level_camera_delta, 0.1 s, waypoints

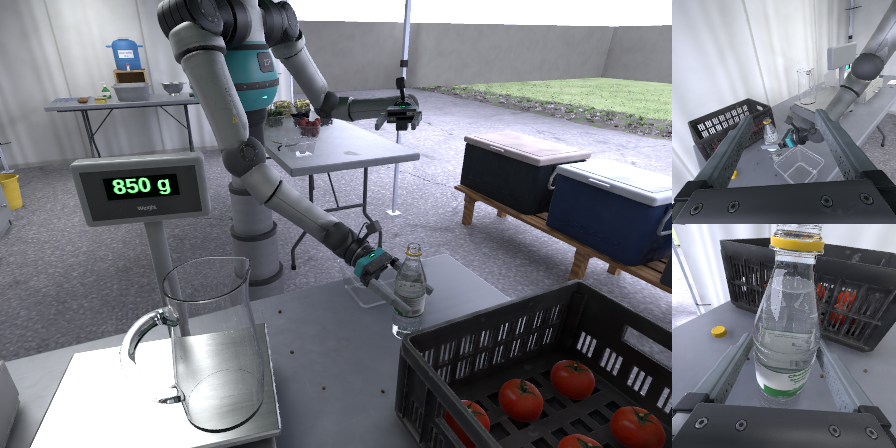R 166 485 666, 72 31 -62, -66 1 -75, 78. L 152 203 1013, -28 7 -96, -95 8 29, 80. Camera 580, 0 43 90, 100 0 0

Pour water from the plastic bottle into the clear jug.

R501500500501500501500 L500500500
